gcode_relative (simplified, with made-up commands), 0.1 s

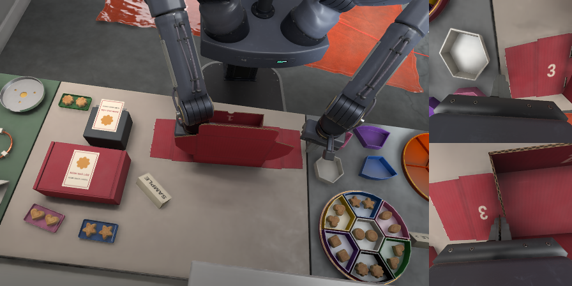R 500 -246 15, -2 0 -100, 8 100 0, 2. L 508 114 24, 0 0 -100, -33 -94 0, 0. Base. Camera 860 -251 811, -42 7 -90, 2 100 7

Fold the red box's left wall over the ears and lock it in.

T1 G91 G1 X0.0 Y0.0 Z0.0 A0.0 B0.0 C0.0 S0.0
T2 G91 G1 X-0.3 Y0.0 Z-3.5 A0.1 B0.2 C0.2 S0.4
